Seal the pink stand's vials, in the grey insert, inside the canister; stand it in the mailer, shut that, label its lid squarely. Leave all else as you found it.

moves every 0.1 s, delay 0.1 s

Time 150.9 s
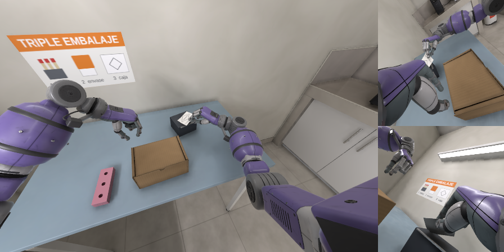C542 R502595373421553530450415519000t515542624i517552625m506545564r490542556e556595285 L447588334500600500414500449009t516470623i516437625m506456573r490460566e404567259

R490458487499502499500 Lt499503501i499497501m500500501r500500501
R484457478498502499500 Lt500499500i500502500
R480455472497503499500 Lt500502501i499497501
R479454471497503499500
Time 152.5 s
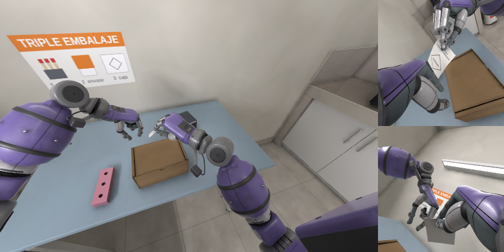C542 R472580327428554544455416529000t515542624i517552625m506545564r490542556e561608250 L447588334500600500414500449010t515471624i515435626m506457574r490460566e404567260

R495516491501501500500e507500489
R498508496
hold
Rt503508497m500501499r500501500
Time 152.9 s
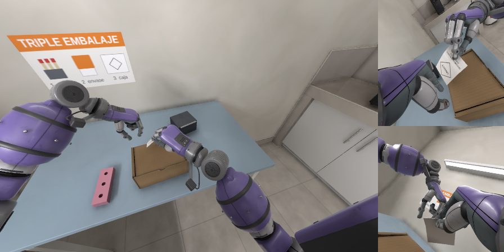C542 R470584324429553545455415529000t515542624i517552625m506545564r490542556e562608247 L447588334500600500414500449010t515471624i515435626m506457574r490460566e404567260

R500500500499500501500
R501502500496503505500
R502504499491506510500e493503481 L501500500
R502506498487509514500e489503474 L507504500
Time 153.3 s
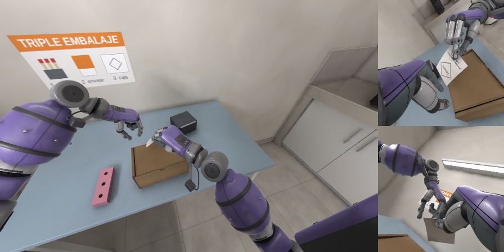C542 R471585324426550545465414538000t515541623i517552625m506546563r490543556e561609244 L447588334500600500414500449010t515471624i515435626m506457574r490460566e404567260

R502507497485511516500e481503467 L514508501
R502508497484511517500e471501460 L520512502
R502508497485510516500e469499461 L522512502
R502511497490507511500 L522512502
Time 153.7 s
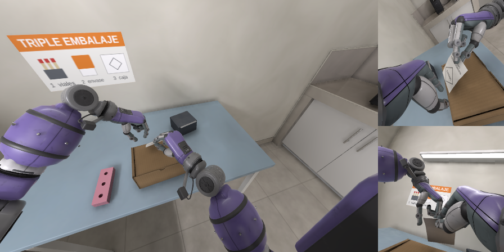C542 R471587323422543546488419557000t515541623i517552625m506546563r490543556e551609230 L454592335500600500414500449010t515471624i515435626m506457574r490460566e407569261

R502516496495504505500 L522513502
R502516494 L519513501500501501500
R503515492 L515514501
R503516491 L510515500500500500500
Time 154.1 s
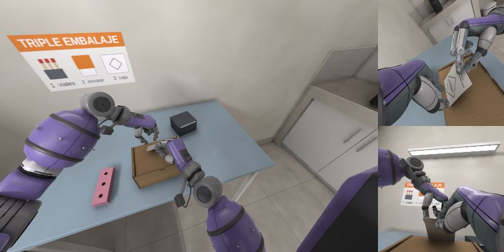C542 R472594320422542546494421561000t515541623i517552625m506546563r490543556e554608225 L462599336499600500413500450010t515471624i515435626m506457574r490460566e411572262

R502515492 L506515499
R501510495 L503514499
L502513499
L501508499
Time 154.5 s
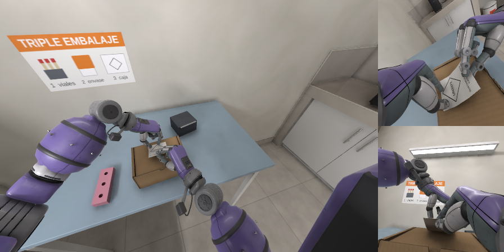C542 R473597318422542546494421561000t515541624i517552625m506546563r490543556e558608225 L464603335500600501414500450010t515471624i515436625m506457574r490460566e412575261

hold
L500505499
hold
Lt500499500i500498500
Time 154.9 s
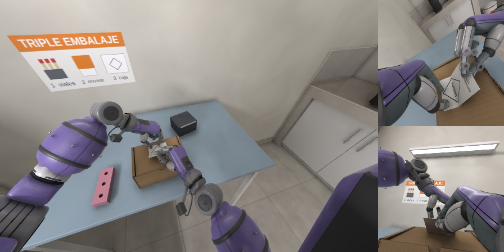C542 R473598319422542546494421561000t515541624i517552625m506546563r490543556e558608226 L464603336500600501414501450010t515472624i515437625m506457574r490460566e412575261

hold
Rt502505498i501494498 Li500497500
Rt500501500i500499500 Li499497501
Rt500499500i500501500 L500505499t499500500
Rt500498500i500502500
Rt501498500i500502500
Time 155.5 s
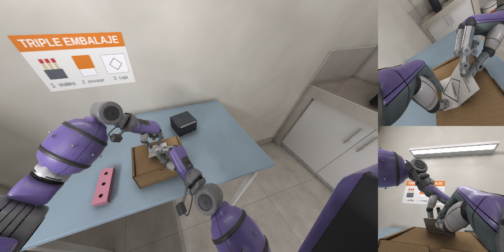C542 R473597319422542546494421561000t514540624i516553625m506546563r490543556e558608226 L464603335500600501414500450010t515471624i515436625m506456574r490460566e412575261

Rt500497500i499503500
Rt501491500i499509500m500500502r500499503
Rt501487500i499510500m500498506r500497506 Li500496501
Rt501486500i499509500m500497506r500497507
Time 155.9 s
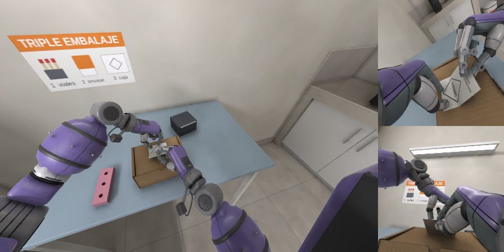C542 R473597319422542546494421561002t514535624i516558625m506545564r490543558e558608226 L464603335500600501414501450010t515471624i515436625m506457574r490460566e412575261

Rt502489500m500499505r500498506 Li499496501
Rm500501504r500500504
R500500500t503496501m500501504 Li499495501
Rt504499501m500500502
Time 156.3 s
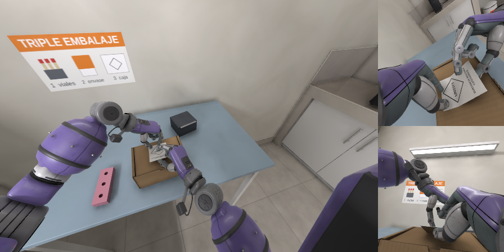C542 R473597319422542547494421561017t513523623i515565625m507544571r490540565e559608226 L464603335500600501414501450010t515471624i515436625m506457574r490460566e412575261

R500500499t504501501m500500502r500500501
R502500495t504502501m500500502 Lt500499500
R505500488t504503501
R510498482t502503500i500502500 Li499495501
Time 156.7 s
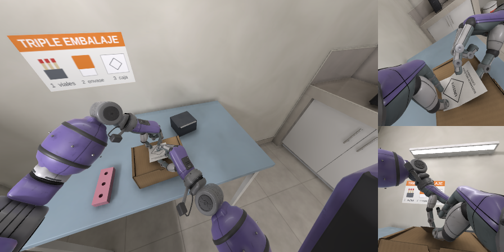C542 R473598317422542546494421561016t515523625i515565625m507544573r490540566e560607224 L464603335500600501414501450010t515471624i515435625m506457574r490460566e412575261

R516495478t502503500
R519493479t499500499i500504500
R520490482 Lt500501501i500497501
R520488485t499496500i500505500
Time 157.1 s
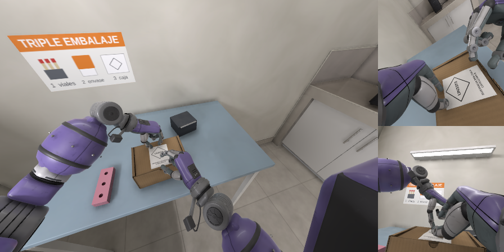C542 R480595309422542546494421561015t516526624i515568625m507544574r490540566e568603216 L464603335500600501414501450010t515470624i515434626m506456574r490460566e412575261

R519488486 Lt500502500
R519488486t499495500i499504500 Li499498500
R520488487i500503500 Lt499503500
R519488487t500496500i500504500
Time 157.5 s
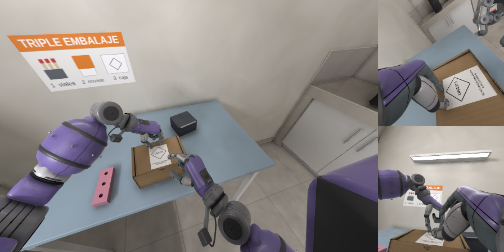C542 R488590303422542546494421561022t515521624i515573625m507544574r490540566e576598210 L464603335500600501414501450010t515470624i515435626m506456574r490460566e412575261

R517490488t500497500
R513492491 Li500498501
R507496495
Lt499503501
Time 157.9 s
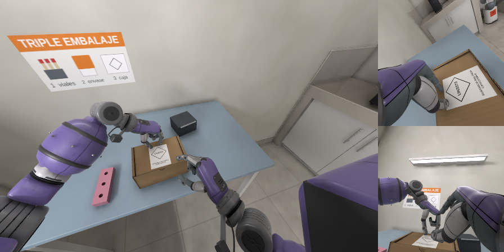C542 R495586298422542546494421561027t515518624i515576625m507544574r490540566e583593207 L464603335500600501414501450010t515471624i515435626m506456574r490460566e412575261

Li500498500
hold
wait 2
R500501501 Li499499500
hold
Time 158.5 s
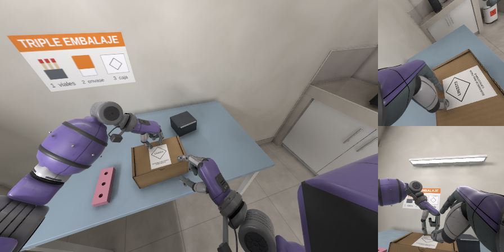C542 R495586298422542546494421561027t515518624i515576625m507544574r490540566e583593207 L464603335500600501414500450010t515471624i515434625m506456574r490460566e412575261

hold
R500500501 Li500500501
Lt500504500
hold
L499500499
L500495499t500501500i500499500
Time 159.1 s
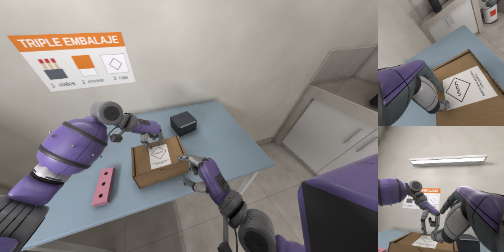C542 R495586298422542546494421561027t515518624i515576625m507544574r490540566e583593207 L464603335500600501414500450013t515474624i515435626m506457574r490460566e412575261

L509495500t500498500i500500499
L517498500t500497500
L515505500
L507509500
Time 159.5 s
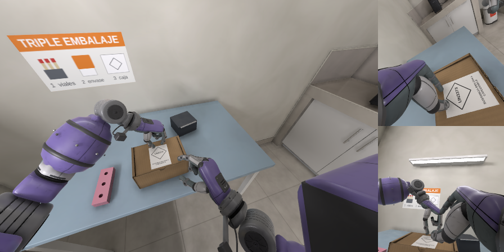C542 R495586298422542546494421561027t515518624i515576625m507544574r490540566e583593207 L469603335500600500414500450011t515472624i515435625m506456574r490460566e414575263

L501507500
hold
L499499499
L498495498
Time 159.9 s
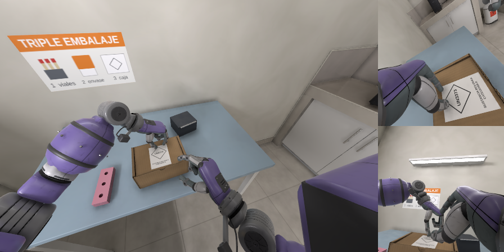C542 R495586298422542546494421561027t515518624i515576625m507544574r490540566e583593207 L469603335500600500414500450011t515471624i515435625m506456574r490460566e415576263

L493495492
L488498486
L490505487
L495509494
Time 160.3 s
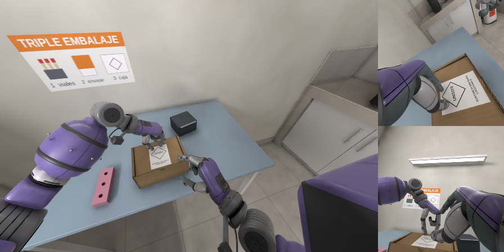C542 R495586298422542546494421561027t515518624i515576625m507544574r490540566e583593207 L466602331500600500414500450011t515471624i515435625m506456574r490460566e411576259

L499508499
hold
L500499500
L502495500
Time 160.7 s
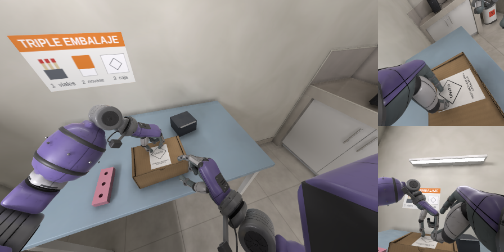C542 R495586298422542546494421561027t515518624i515576625m507544574r490540566e583593207 L465603330500600500414500450011t515471624i515435625m506456574r490460566e411577258

L510495499
L519498497
R500500500 L516505497
L508509498
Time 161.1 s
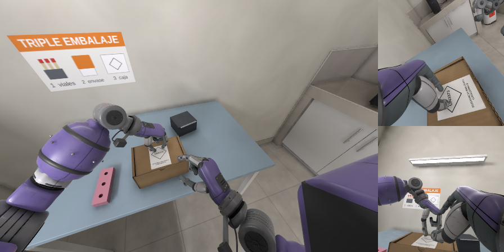C542 R495586298422542546494421561027t515518624i515576625m507544574r490540566e583593207 L471603330500600500414500450011t515471624i515435625m506456574r490460566e413577260

L501507500
hold
L499499499
L498495498
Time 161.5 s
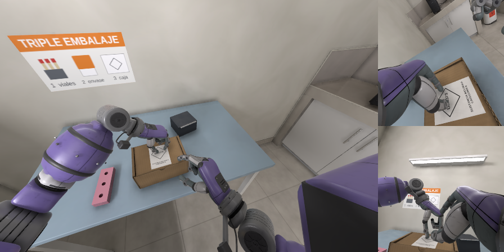C542 R495586298422542546494421561027t515518624i515576625m507544574r490540566e583593207 L471603329500600500414500450011t515471624i515435625m506456574r490460566e413578260

L493494492
L488498486
L490506487
L496509494
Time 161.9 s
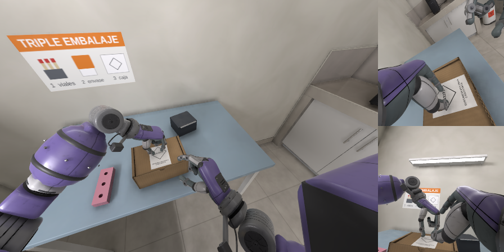C542 R495586298422542546494421561027t515518624i515576625m507544574r490540566e583593207 L468603325500600500414500450011t515471624i515435625m506456574r490460566e410578256

L499507499
L500503500
L500499500
L502495500
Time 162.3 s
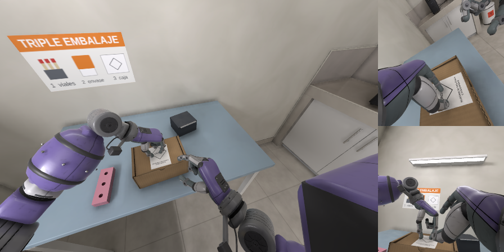C542 R495586298422542546494421561027t515518624i515576625m507544574r490540566e583593207 L467603325500600500414500450011t515471624i515435625m506456574r490460566e409578255

L510494498
L519498497
L516505497
L508509499
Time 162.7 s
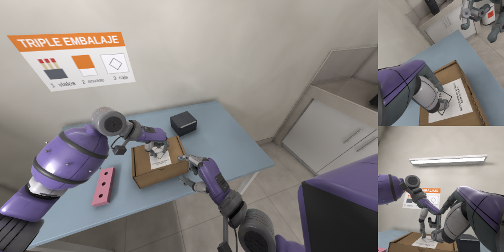C542 R495586298422542546494421561027t515518624i515576625m507544574r490540566e583593207 L473603324500600500414500450011t515471624i515435625m506456574r490460566e411579257

L501507500
L500503500
L499499499
L498494498
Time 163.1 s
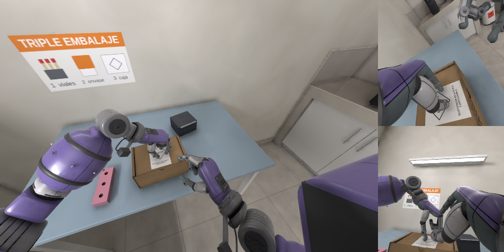C542 R495586298422542546494421561027t515518624i515576625m507544574r490540566e583593207 L473603323500600500414500450011t515471624i515435625m506456574r490460566e412579256

L493494492
L489498486
L490506487
L495509494
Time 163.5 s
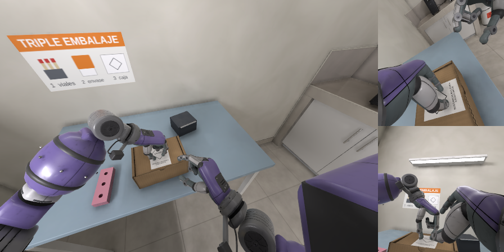C542 R495586298422542546494421561027t515518624i515576625m507544574r490540566e583593207 L470603320500600500414500450011t515471624i515435625m506456574r490460566e408579253

L499507499
hold
L500499500
L502494500
L510494499
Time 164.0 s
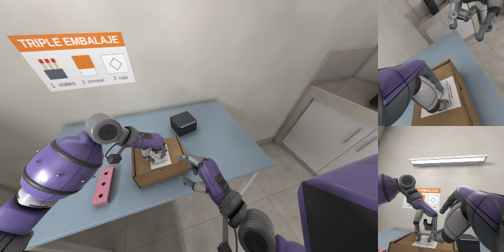C542 R495586298422542546494421561027t515518624i515576625m507544574r490540566e583593207 L470604319500600500414500450011t515471624i515435625m506456574r490460566e408580252

L519498497
L516506497
L508509498
L501507500
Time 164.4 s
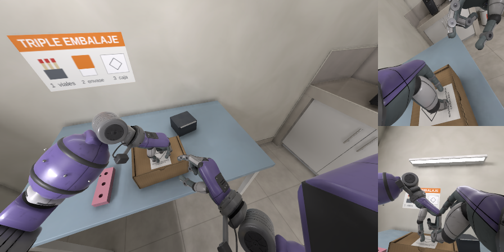C542 R495586298422542546494421561027t515518624i515576625m507544574r490540566e583593207 L475604318500600500414500450011t515472624i515436625m506456574r490460566e411581254

L499503500
L499499499
L498494498
L493494492
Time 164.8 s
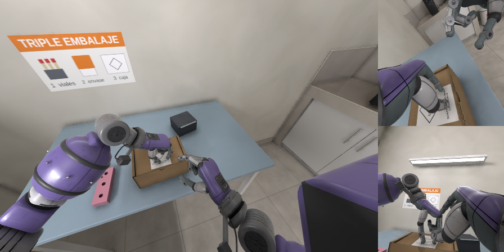C542 R495586298422542546494421561027t515518624i515576625m507544574r490540566e583593206 L475603318500600500414500450011t515471624i515435625m506456574r490460566e410581253

L488498486
L490505487
L495509494
hold
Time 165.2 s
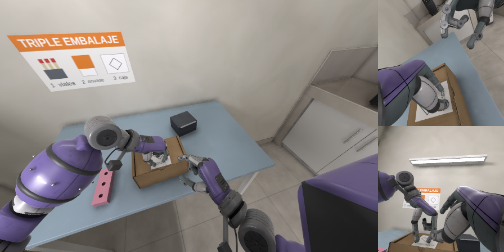C542 R495586298422542546494421561027t515518624i515576625m507544574r490540566e583593207 L472604314500600500414500450011t515471624i515435625m506456574r490460566e407581249

hold
hold
L499494500
L498484500t501501500i500497501
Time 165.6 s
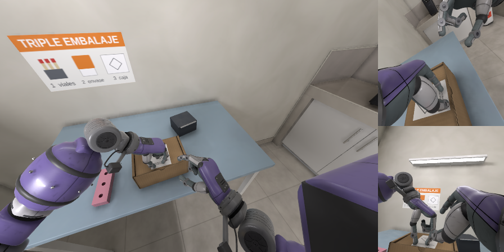C542 R495586298422542546494421561027t515518624i515576625m507544574r490540566e583593207 L472604314500600500414500450011t515472624i515435625m506456574r490460566e407581249

L494476501t500502500
L488476500t500503500i500497500
L483480500t500503500i500497500
L480485499i500499500
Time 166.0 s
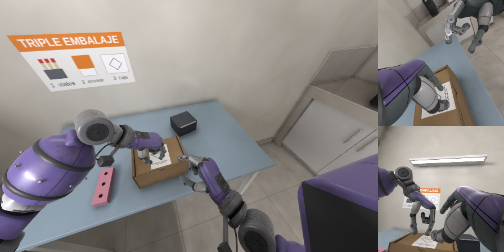C542 R495586298422542546494421561027t515518624i515576625m507544574r490540566e583593207 L468595314500600500414500450014t515474624i515433626m506456574r490460566e404577251

L480488500t500504500i500496500
L479489500t500502500i500498500
L479489500t500505500i500495500
L480489499t500502500i499499500
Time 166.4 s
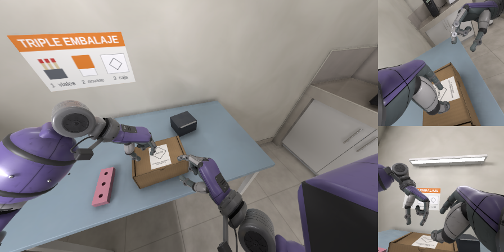C542 R495586298422542546494421561027t515518624i515576625m507544574r490540566e583593207 L459589313500600500414500450020t515477624i515429626m506456574r490460566e400573249

L480489499t500506500i499494500
L480489500t500502500i500499500
L480489500t500506500i500493500
L480489500t500501500i500499500
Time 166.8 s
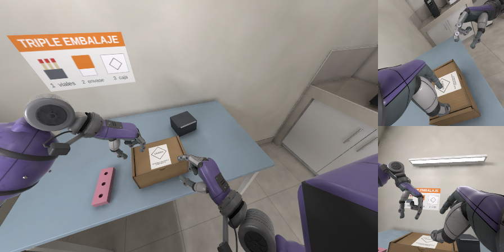C542 R495586298422542546494421561027t515518624i515576625m507544574r490540566e583593207 L450585313500600500414500450026t515482624i515425626m506456574r490460566e396570246

L479489500t500506500i500494500
L480489499t500501500i500499500
L480489499t500507500i500494500
L482491500i500495500
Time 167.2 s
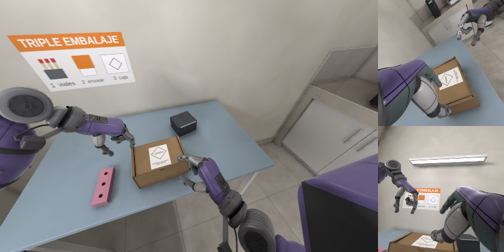C542 R495586298422542546494421561027t515518624i515576625m507544574r490540566e583593207 L443581313500600500414500450032t515485624i515421626m506456574r490460566e393567244

L489495500
L496498500
hold
hold
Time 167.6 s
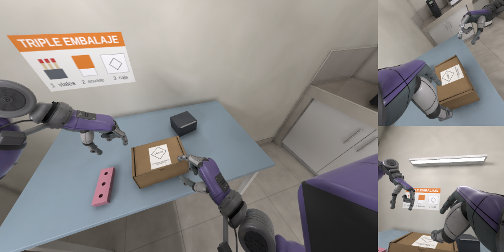C542 R495586298422542546494421561027t515518624i515576625m507544574r490540566e583593207 L439579313500600500414500450039t514490624i515416626m506456574r490460566e392566244

hold
hold
hold
hold
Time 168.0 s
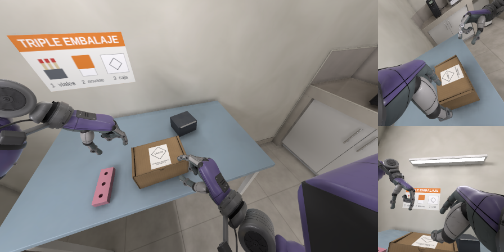C542 R495586298422542546494421561027t515518624i515576625m507544574r490540566e583593207 L439579313500600500414500450039t514490624i515416626m506456574r490460566e392566244

hold
hold
hold
hold
